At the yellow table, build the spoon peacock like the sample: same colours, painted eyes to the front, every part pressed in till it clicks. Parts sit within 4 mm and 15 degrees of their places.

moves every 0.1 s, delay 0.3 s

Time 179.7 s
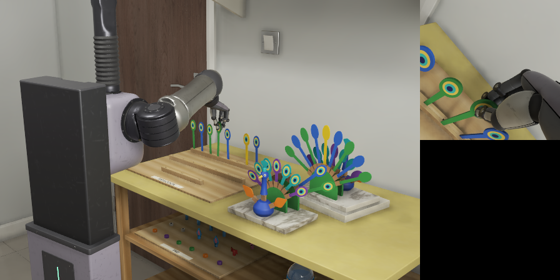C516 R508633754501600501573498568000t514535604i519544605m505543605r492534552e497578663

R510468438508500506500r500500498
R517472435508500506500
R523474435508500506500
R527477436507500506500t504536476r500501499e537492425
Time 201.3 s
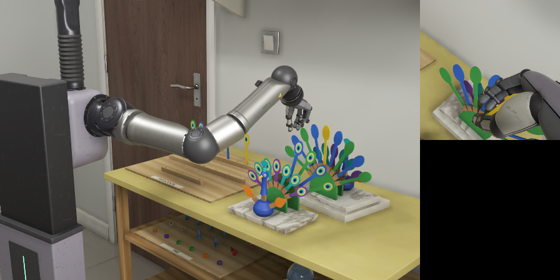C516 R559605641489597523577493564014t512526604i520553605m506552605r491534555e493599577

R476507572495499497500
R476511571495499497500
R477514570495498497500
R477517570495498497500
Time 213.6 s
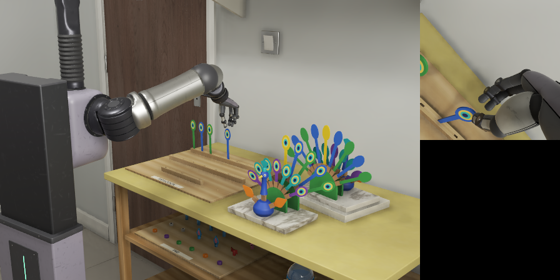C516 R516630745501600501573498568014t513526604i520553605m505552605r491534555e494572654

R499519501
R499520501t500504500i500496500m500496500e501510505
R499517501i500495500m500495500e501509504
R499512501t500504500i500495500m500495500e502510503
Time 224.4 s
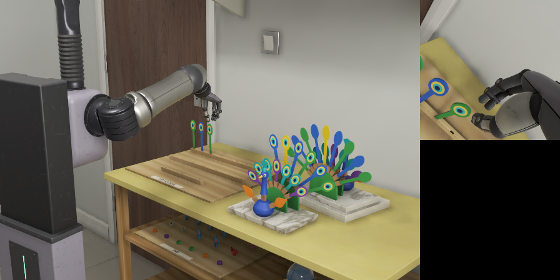C516 R501629762501600501573499568015t513526604i520553606m506553605r491534555e483575669

hold
hold
hold
hold
hold
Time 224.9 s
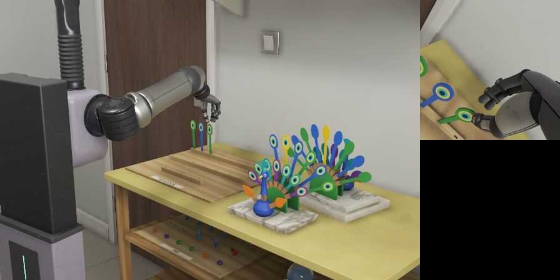C516 R500630763501600501573498568015t513526604i520553606m506553605r491534555e481577671

R499498498
hold
hold
R499499499
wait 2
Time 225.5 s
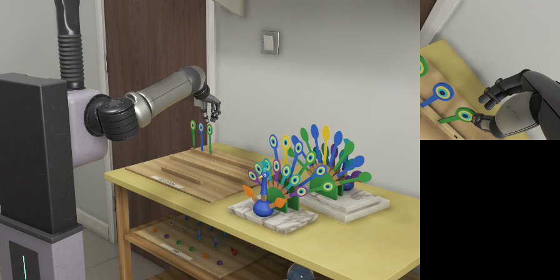C516 R500630763501600501573498568015t513526604i520553606m506553605r491534555e481577671

R499507500
R499514500
R499519501
R499520501t499503500i500495500m500496500
R499516501t499504500m500495500
R499512500i500494500m500495500
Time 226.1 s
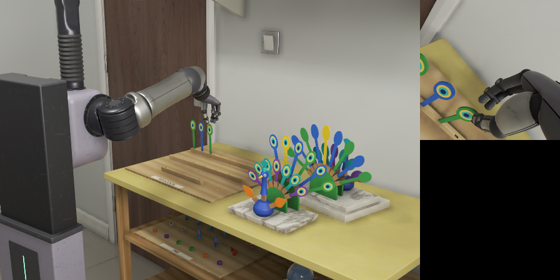C516 R500631763501600501573498568015t513526604i520553606m506553605r491534555e481577671

R499508500500499500500t500504500i500494500m500495500
R499506500t500504500i500494500m500495500
R499504500m500495500
Rm500496500
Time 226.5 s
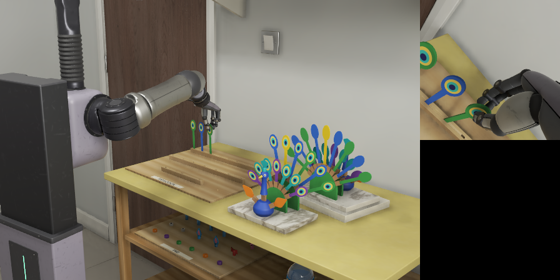C516 R500637763501600501573498568007t512529604i520548606m506549605r491534555e481580672

R499496500t502514494i498491496m499494496r500500499
R499489499t504528485i496485492m498488491r500500498
R499483498t506537476i494481489m498483488r500500497
R500480495
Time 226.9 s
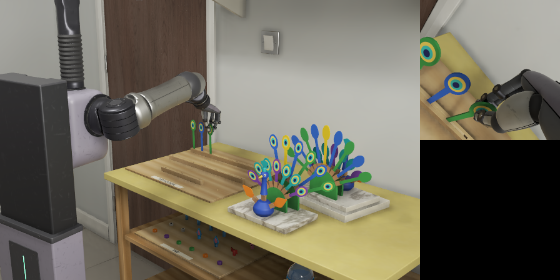C516 R500639763501600501572498569000t512531605i520544606m506544606r491534555e481581672

R502479487499500499500i495481489r500500498e510488487
R506479477498500497500i494481490r500500498
R510477464497500496500t507534478m498482488r500500498
R514476452496500495500
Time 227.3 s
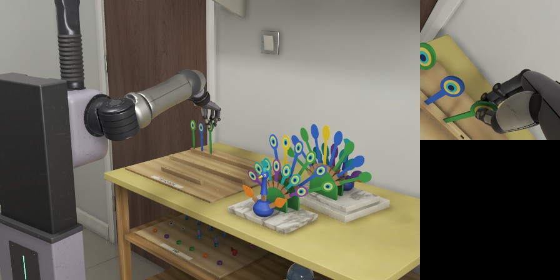C516 R500636763501600501572498569000t512534603i520542605m506543604r491534553e481579671

R517475443495500494500i494480489r500500498
R518475438494500494500e525474448
R519477436494499493500
R519478435494499493500r500501498
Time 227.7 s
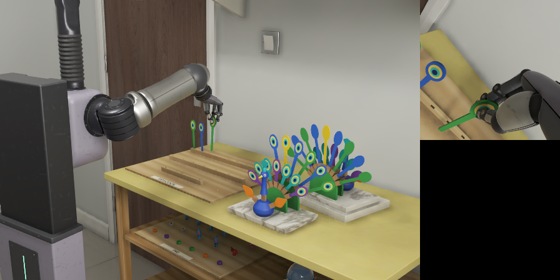C516 R503629754505600499572497569000t512534603i520542605m505544605r491534551e487572663

R519480434493499493500
R519482434493500493500
R519485433493500492500e513495442
R520487433493500492500r500501499
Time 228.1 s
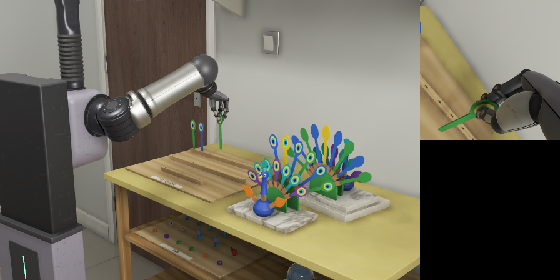C516 R510621734512599493572496570000t512534603i520542605m505544605r491534549e495564646

R520489433493499492500
R520490433493499492500
R520492433493499492500
R520494433493500492500e503525438
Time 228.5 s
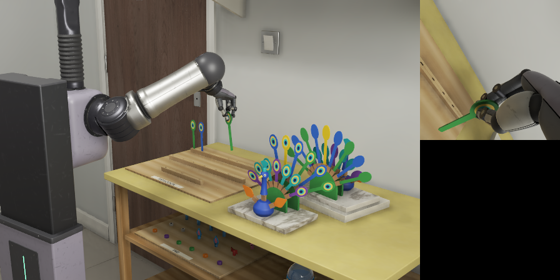C516 R516616713520597487571495570000t512534603i520542605m505544605r491535547e499561628

R521497433493500492500
R521499433493500492500
R521502434493499492500
R519504437493499493500
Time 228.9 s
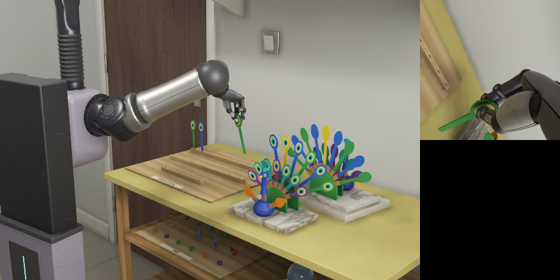C516 R524613691529594480570494571000t512534603i520542605m505544605r491535547e500565608

R518506444494500494500
R516507452495500495500
R513508463496500496500e487550476
R509507473497500497500
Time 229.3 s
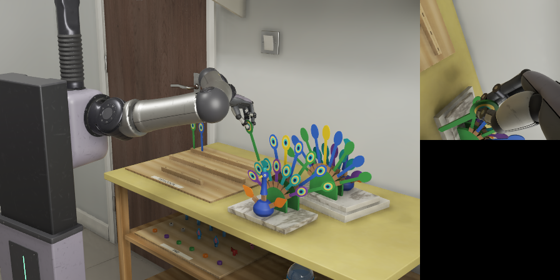C516 R531614670537589474569493572000t512534603i520542605m505544605r491535547e499581589

R506506483
hold
R501501497499501499500
hold
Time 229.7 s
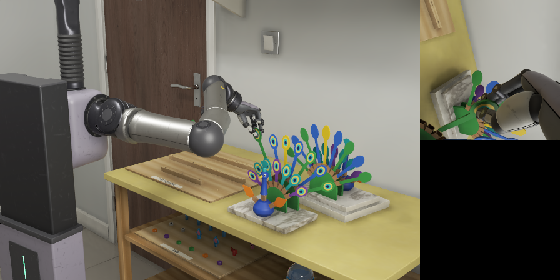C516 R535616656541586470568493573000t512534603i520542605m505544605r491535547e495598580

hold
hold
R499500501502501498500
R500501501504502496500
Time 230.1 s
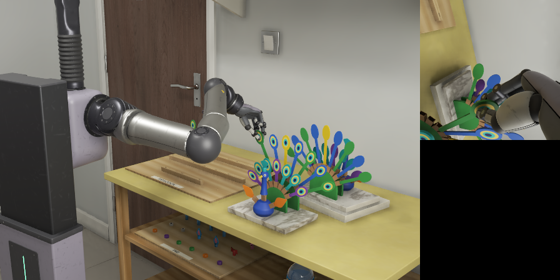C516 R536617654542586469568493573000t512534603i520542605m505544605r491535547e494601579

R500503501506504494500
R500503501507504494500
R501504500
R501505499503502498500
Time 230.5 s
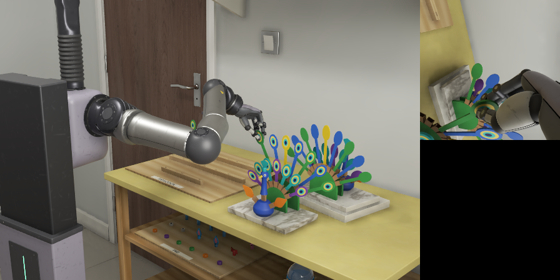C516 R537617654543585470569491572000t512534603i520542605m505544605r491535547e494601578

R502507498
R503508497
R504510496
R504510495
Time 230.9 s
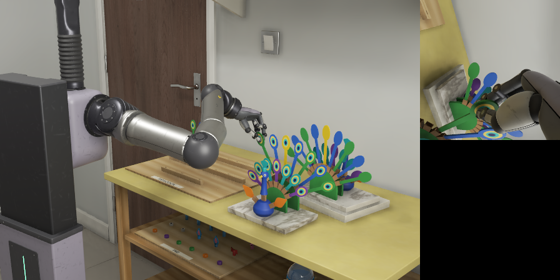C516 R537619654546585473571483568000t512534603i520542605m505544605r491535547e493604577

R504511495
R504511495
R503508497
R502506498
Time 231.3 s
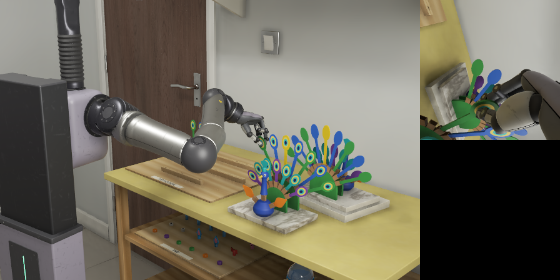C516 R539622652546585473571483568000t512534603i520542605m505544605r491535547e492606576

R501501500
R499496502
R498495503
hold
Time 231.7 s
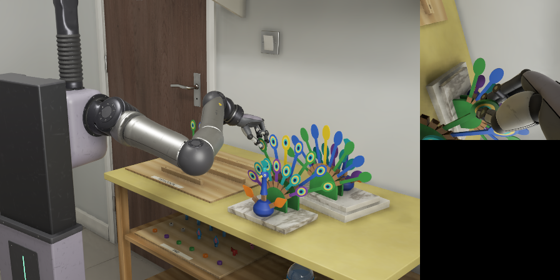C516 R539623652547584474571482568000t512534603i520542605m505544605r491535547e490608575

hold
R497496502
hold
hold
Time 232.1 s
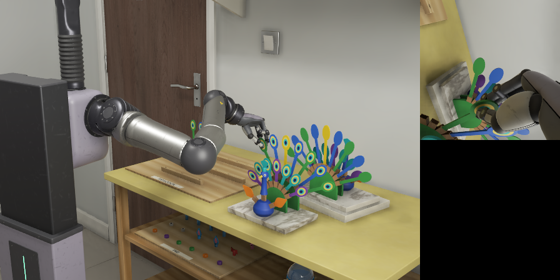C516 R539622652546585473571483568000t512534603i520542605m505544605r491535547e491607576

R498497501t504518492i497489495m499490494
R498498501t500501500i500499500m500499500
Rt500499500i500502500m500501500
R497496502t500498500i500503500m499503500
R495490504t500497499i500505500m499503499
R493484507t500494499i500510499m499507499r500499502
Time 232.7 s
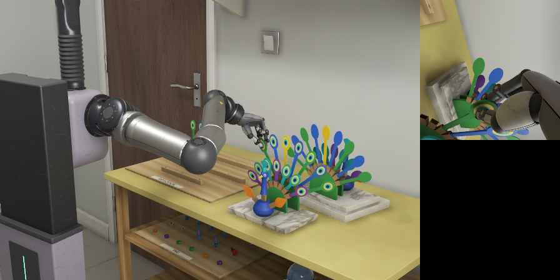C516 R539622652546585473571483568000t512532604i520544606m507545605r491535547e491607576

R490479510t500494500i501511498m499506500r500499504
R489479513t500497501i501510499r500500506
R488481520501500502500i500503500r500499505
R486484529502500504500t501500501r500499504
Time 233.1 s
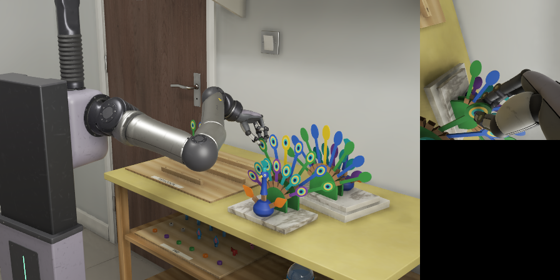C516 R538619654546585473571483568009t512528603i519548606m505550604r491535548e492605577

R482486542504499506500r500499503
R478487553506499508500
R475489562507499509500
R473491567508499510500
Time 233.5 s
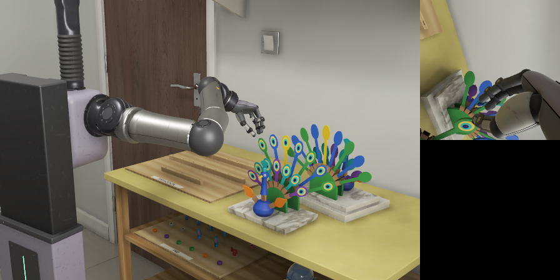C516 R534614660544586475571483568015t512526604i520554606m505552605r491534554e496597580

R472493569508499511500
R472496570508499511500
R473498570508498511500
R473501570508498511500
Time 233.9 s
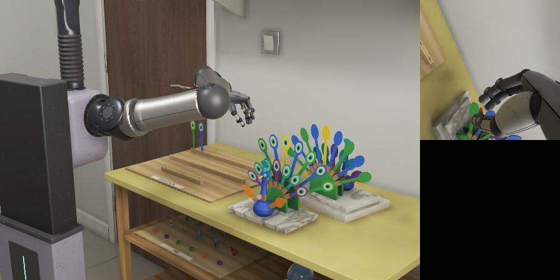C516 R526610679536591481572485567015t513526604i520553606m505552605r491534555e500576593

R473503570508498511500
R473505570508499511500e494491559
R473507569508499511500e493498558
R473509569509499511500e492503557
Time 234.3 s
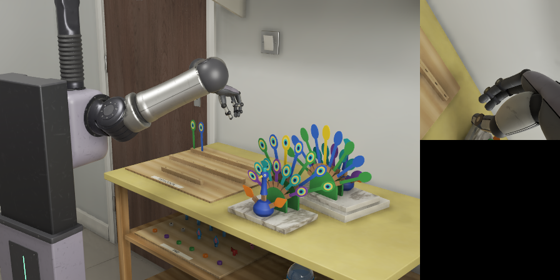C516 R519610698526596488573488567015t513526604i520553606m505552605r491534555e500563612

R473511568509499511500e490507556
R473513568509499511500
R474516568508498511500
R474518567508498510500
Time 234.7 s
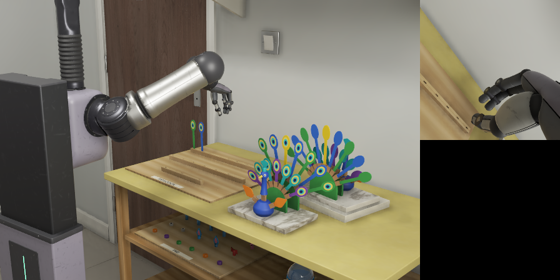C516 R510613723513599498574492567015t513526604i520553606m505552605r491534555e498561631

R475520567508498510500
R475522565508499510500e477528552
R477524561507499509500e475532549
R479524555507499508500e475534544
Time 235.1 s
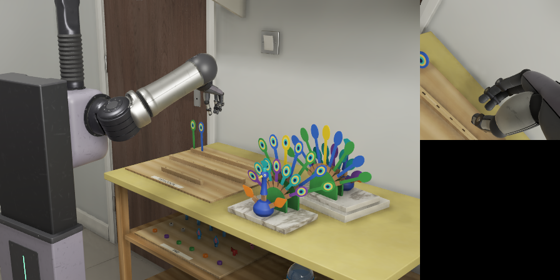C516 R503617742502600505574495568015t513526604i520553606m505552605r491534555e493564649

R483522544506499506500
R487519533505500505500
R492512519
R496507509
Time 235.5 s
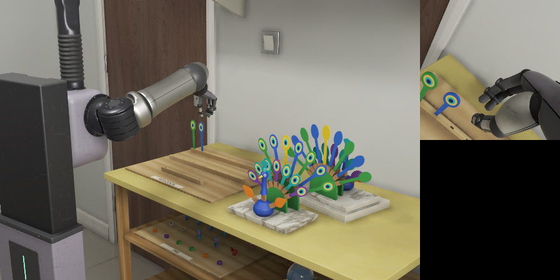C516 R495624763491599513573498568015t513526604i520553606m505552605r491534555e486573665

hold
hold
hold
hold
